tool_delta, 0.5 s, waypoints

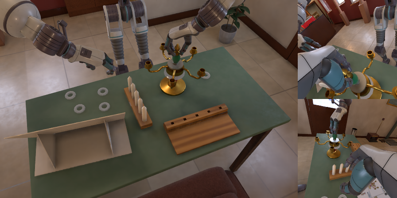R -211 678 702, 7 94 33, 98 0 -19, 53, tips 22 21 153, 34 94 155, 9 95 155. L 132 690 827, 0 100 -1, 99 0 -14, 16, tips 22 -38 152, 34 -76 155, 8 -73 154. Base. Camera 941, 0 79 62, 100 0 0

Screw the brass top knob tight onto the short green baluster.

R501500500500500500501t500499500m500501500 L501501499500502571485t501474491i496520492m500512494 B500500500
